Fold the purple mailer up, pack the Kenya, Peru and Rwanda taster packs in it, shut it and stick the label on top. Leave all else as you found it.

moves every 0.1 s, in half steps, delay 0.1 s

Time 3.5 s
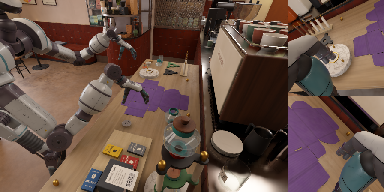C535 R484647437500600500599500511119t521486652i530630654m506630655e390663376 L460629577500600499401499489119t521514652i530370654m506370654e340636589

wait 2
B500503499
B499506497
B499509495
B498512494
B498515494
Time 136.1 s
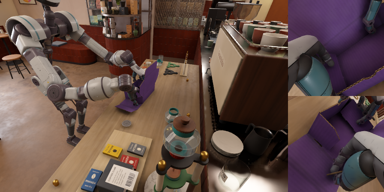C535 R486673464519598489532505595024t516554650i529567651m494631656e364641446 L492665522509599507411505545056t520494653i519390654m508446593e412649625

hold
L511510495t500498501i501500501
L511512493
L511512493t501498501i501501501
hold
Li501501500
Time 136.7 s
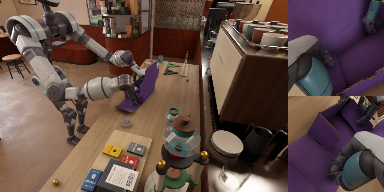C535 R486673464519597488532505595024t516554650i529567651m494631656e363641446 L492665522509599507411505545056t520495653i521390655m508446593e412648625

Lt502496500
hold
Li500501499
hold
L511510495
L515508496501500504500t502496500
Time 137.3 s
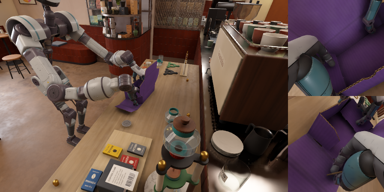C535 R486673464519597488532505595024t516554650i529567651m494631656e363641446 L492665522509599507411505545055t521494653i522391654m508446593e412648625

L519508496
L521508496501500504500
L519508496501500504500t501496501i500500501
Li499499501
L512508497502500502500
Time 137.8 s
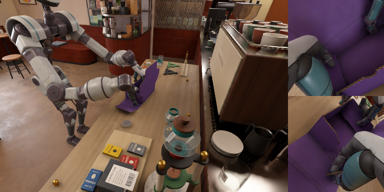C535 R486673464519597488532505595024t516554650i529567651m494631656e363641446 L494665521506599508411502545055t522494653i522392655m508446593e414647623

Lt500495500
hold
Lt499495500
hold
Li500499499
L514512502510498501500
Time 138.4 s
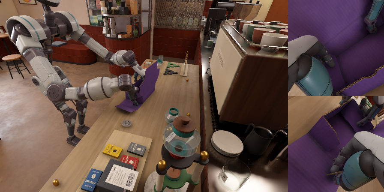C535 R486673464519597488532505595024t516554650i529567651m494631656e363641446 L494665522506599509411501546055t522493653i521391655m508446593e414647623

L517516506518494502500t499496500
L521518509524490503500t498496500
L519520508522490503500
L516516504516492502500
hold
